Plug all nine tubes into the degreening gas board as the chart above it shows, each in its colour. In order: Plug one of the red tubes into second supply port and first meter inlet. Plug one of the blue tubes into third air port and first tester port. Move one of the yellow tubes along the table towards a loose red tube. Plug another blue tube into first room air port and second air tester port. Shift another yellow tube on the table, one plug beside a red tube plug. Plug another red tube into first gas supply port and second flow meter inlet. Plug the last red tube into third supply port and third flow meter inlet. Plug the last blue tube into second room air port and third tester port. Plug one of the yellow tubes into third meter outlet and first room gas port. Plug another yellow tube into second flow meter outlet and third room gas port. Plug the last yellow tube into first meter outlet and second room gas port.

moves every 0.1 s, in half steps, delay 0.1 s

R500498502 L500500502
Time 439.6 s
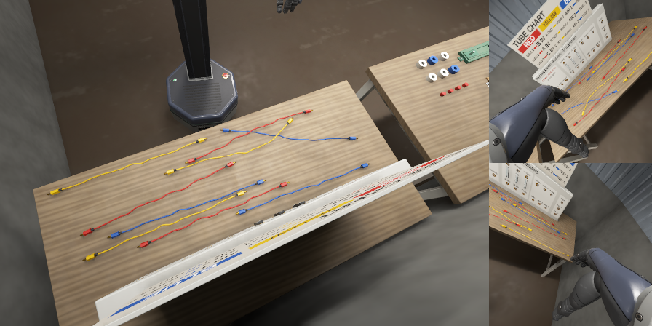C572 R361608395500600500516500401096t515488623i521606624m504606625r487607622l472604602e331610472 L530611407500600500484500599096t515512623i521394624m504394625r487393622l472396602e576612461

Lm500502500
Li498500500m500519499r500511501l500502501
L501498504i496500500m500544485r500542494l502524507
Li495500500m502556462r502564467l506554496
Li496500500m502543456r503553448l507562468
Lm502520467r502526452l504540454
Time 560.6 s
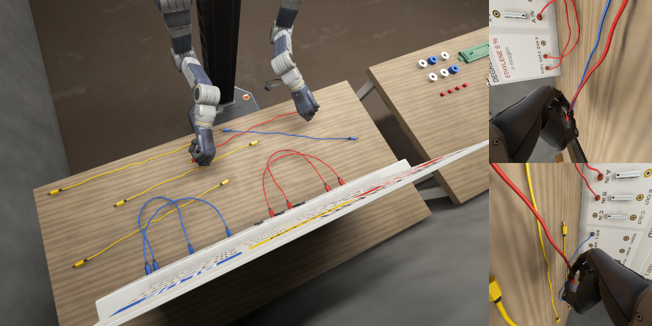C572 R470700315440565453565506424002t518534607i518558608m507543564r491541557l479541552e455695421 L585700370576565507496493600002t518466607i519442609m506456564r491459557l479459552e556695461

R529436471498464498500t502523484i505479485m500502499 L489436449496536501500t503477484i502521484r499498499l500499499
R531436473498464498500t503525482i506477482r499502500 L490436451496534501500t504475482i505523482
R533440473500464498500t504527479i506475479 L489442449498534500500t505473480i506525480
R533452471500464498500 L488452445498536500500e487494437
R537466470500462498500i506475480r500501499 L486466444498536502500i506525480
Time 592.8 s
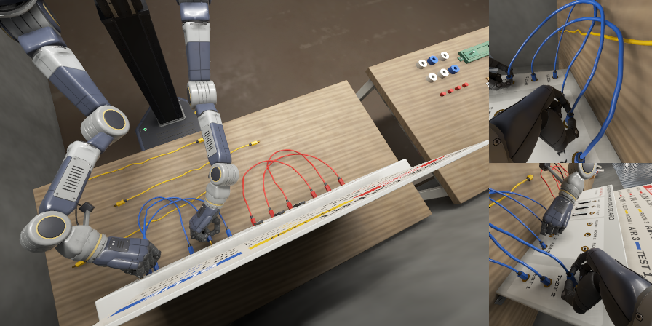C572 R447666231517575436597500526002t520535606i519557607m507545563r490543556l478541551e414652324 L485702248530564429592500539003t518467607i519442609m507455562r490457556l478458551e476673367

R501498496t500516491i503484490 L502498498
R499496496495500497500t500519489i503482488
R493490495489502494500t500521487i504480486e505504505 L502496500
R491488496484500493500t501523485i505478484 L502494500
R489486496482500494500t502525483i506477482 L502492500t502485492i503515489
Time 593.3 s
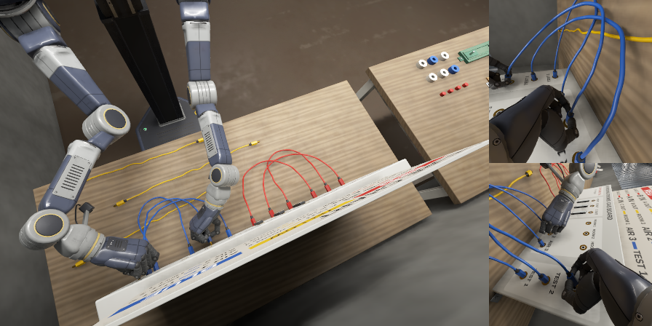C572 R446664230519571432597499526001t519535605i519557607m507545563r490543556l478541551e415653325 L485701248530564429592500539003t518467607i519442609m507455562r490457556l478458551e476672366

R489488496482500494500 L504492499t502482490i504518487
R493492495489500494500 L505492497t502480488i504520485
R499496496 L505494497t502477486i505521484
R501500496 L509494494t502474483i506523481
R503500495 L511494492t502472481i506525479
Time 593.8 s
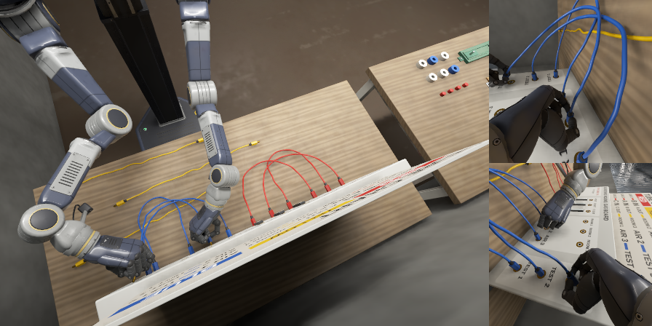C572 R444662229522563425597497526000t520536605i519557607m507545563r490543556l478541551e415656327 L485701247529565429592500538003t519467607i519443608m507455562r490457556l478458551e476671365

R505502493 L511494492
L512494491
R503502493 L512494491
R503502493t501524484i506476481 L511496492
hold
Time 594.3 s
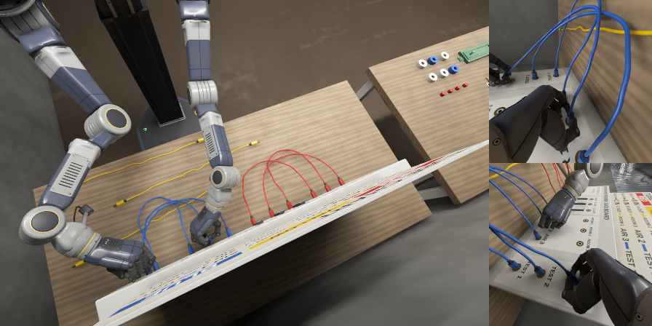C572 R445663227522563425597497526000t520536605i519557607m507545563r490543556l478541551e414655327 L485700246529565429592500538003t520466607i519442608m507455562r490457556l478458551e477670364

L509496496
hold
hold
R502500500t501522486i505477483
Rt501518489i505480486m500500499r500501499l500501499
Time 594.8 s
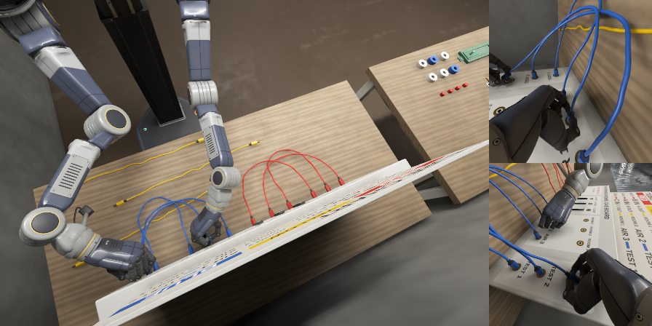C572 R445663227522563425597497526000t518536605i519557607m507545563r490543556l478541551e414655326 L486700246529565429592500538003t521466607i519442608m507455562r490457556l478458551e477670364

Rt501515492i504483489
Rt503517491i504482488l500501500 L508496498
Rt503520488i504480485
Rt504522486i505478483m500500501r500499501l501500501
Rt505525483i506476481
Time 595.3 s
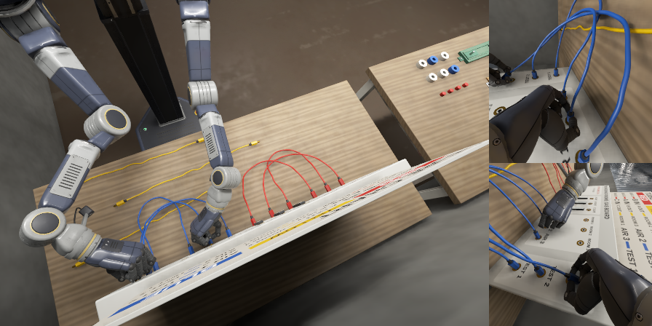C572 R445663227522563425597497526001t515535605i519557606m507545562r490544555l478542550e414655326 L486700246529564429592500538003t521466607i519442608m507455562r490457556l478458551e477670364

Rt506525484i505477482
Rt505521487i504480486m500500499r500500499
Rt505517491i503483490r500501499l500500499
Rt505513494i502487493m500501498r500501498
Rt505511495i502489494m500501500r500501499
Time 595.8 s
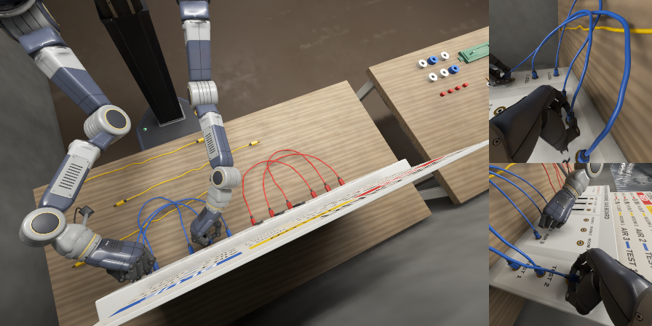C572 R445663227522563425597497526000t513535606i519556606m507545562r490543555l478542550e414655326 L486700246529564429592500538003t521466607i519442608m507455562r490457556l478458551e477670364

Rt505511494
Rm500500501r500500501l500500501 Lt500473480
hold
hold
hold
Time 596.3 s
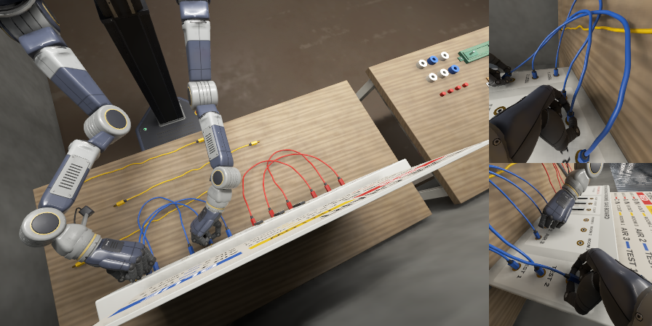C572 R445663227522563425597497526002t515534606i519556606m507546562r490544555l478542551e414655326 L486700246529564429592500538003t520466607i519442608m507455562r490457556l478458551e477670364

hold
hold
hold
hold
hold
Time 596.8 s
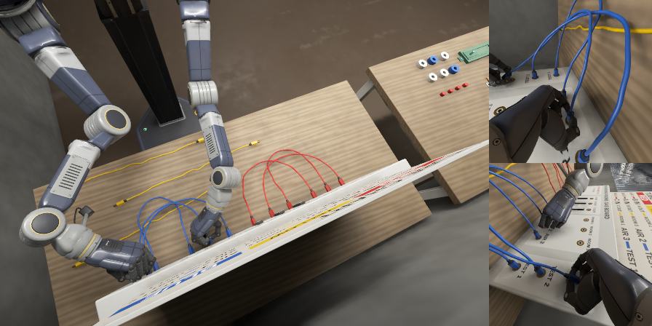C572 R445663227522563426597497526002t515534606i519556606m507546562r490544556l478542551e414655326 L486700246529564429592500538003t520466607i519442608m507455562r490457556l478458551e477670364

hold
hold
hold
Rt503513493i502489495m500499501
hold
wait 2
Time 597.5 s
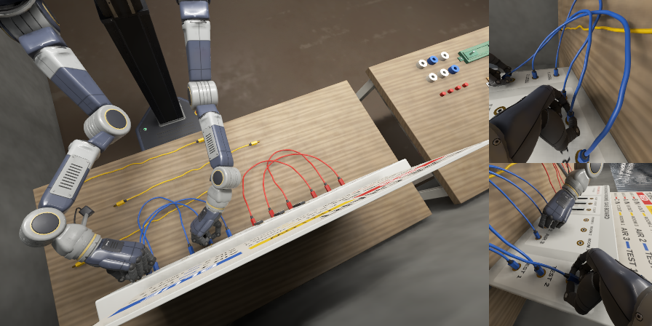C572 R445663227522563426597497526002t515534606i519557607m507545563r490544556l478542551e414655326 L486700246529564429592500538003t520466607i519442608m507455562r490457556l478458551e477670364

hold
hold
Lt499474480
hold
hold
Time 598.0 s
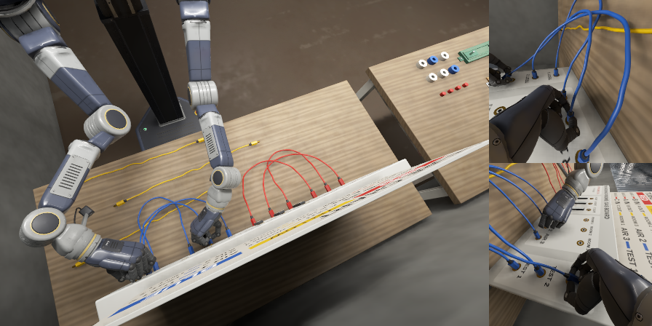C572 R445663227522563426597497526001t515535606i519557608m507545563r490544556l478542551e414655326 L486700246529564429592500538003t520466607i519442608m507455562r490457556l478458551e477670364

hold
hold
hold
hold
hold
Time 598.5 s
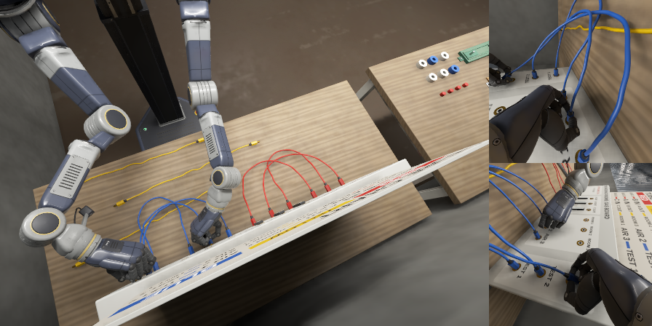C572 R445663227522563426597497526001t515535606i519557608m507545563r490544556l478542551e414655326 L486700246529564429592500538003t520466607i518442608m507455562r490457556l478458551e477670364

hold
hold
Rt504512494i502488492
hold
R500498502
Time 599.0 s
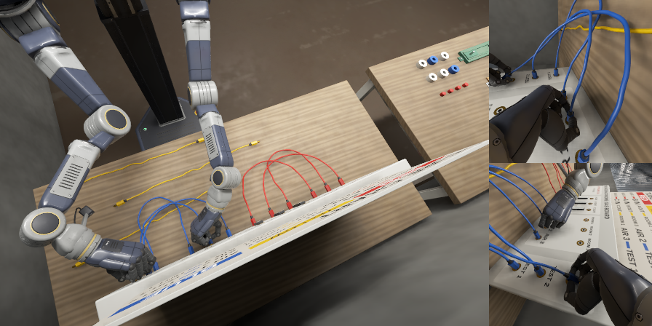C572 R445663227522563426597497526001t515535606i519557608m507545563r490544556l478542551e414655326 L486700246529564429592500538003t520466607i518442608m507455562r490457556l478458551e477670364

R499496504
hold
R499498506
hold
R499500506 Lt498474480i506527478
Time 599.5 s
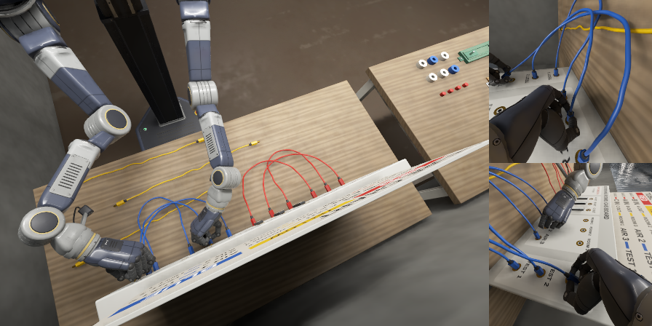C572 R445662228522563426597497526001t516534606i519557607m507545563r490544556l478542551e414655327 L486700246529564429592500538002t520466607i518442608m507455562r490457556l478458551e477670364

R498500509
R498500511
R498498511
R498498511
R498498509
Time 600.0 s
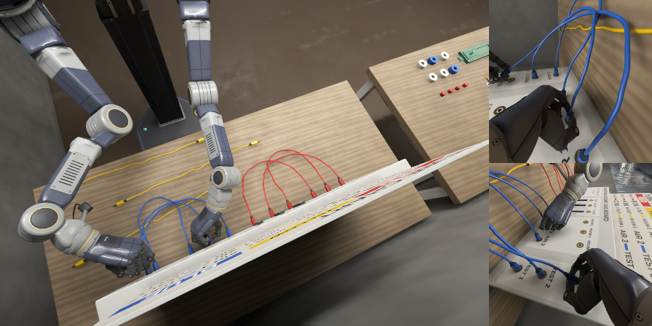C572 R444662230522563426597497526001t516534606i519557607m507545563r490544556l478542551e415656328 L486700246529565429592500538002t519465607i519441608m507455562r490457556l478458551e477670364

R499500504
hold
hold
hold
hold
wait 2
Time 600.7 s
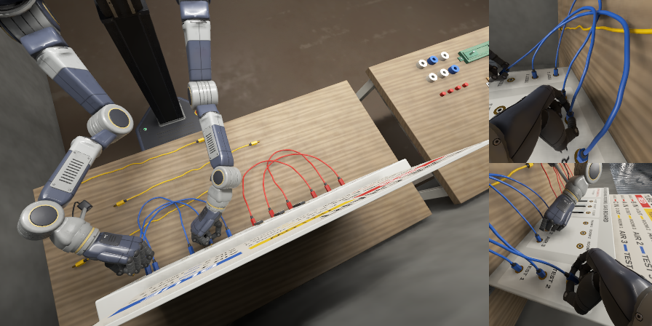C572 R444662230522563426597497526001t516534606i519557607m507545563r490544556l478542551e415657328 L486700246529565429592500538002t519465607i519441608m507455562r490457556l478458551e477670364

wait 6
R489490527500508500500
R478482552500516500500
R468486560500526502500t503514493i502487492e521538553
R459498558502532502500t504517491i503485490e518540557
R456514542502536500500t504519489i503483488e508542556
